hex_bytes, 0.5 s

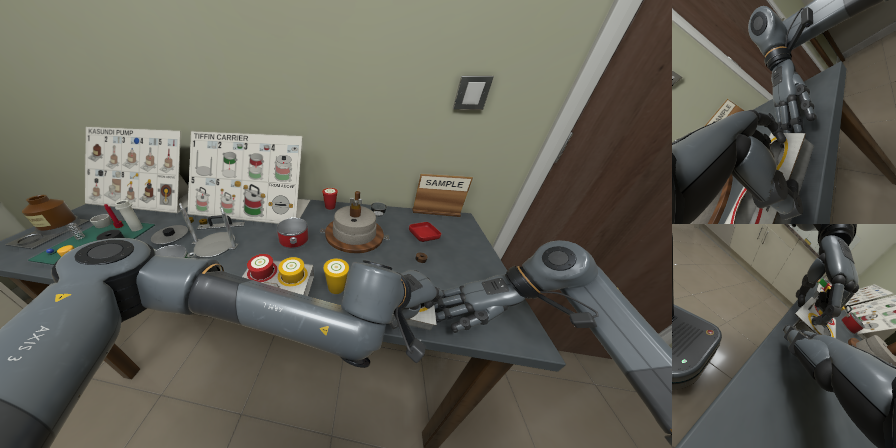R 308 478 302, -1 100 2, -99 -1 15, 28, tips 58 103 74, 33 143 96, 6 152 102, -22 144 98. L 166 424 299, 10 97 22, -83 20 -52, 36, tips 17 -11 113, 27 -81 114, 6 -44 75, -13 -40 67. Base. Camera 469, 0 55 83, 100 0 0

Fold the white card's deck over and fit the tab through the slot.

7FD817759800800800E318008008008008008008008147F7800800800800804808800800800A1B8008008008007EF80D800800800800800800800800800
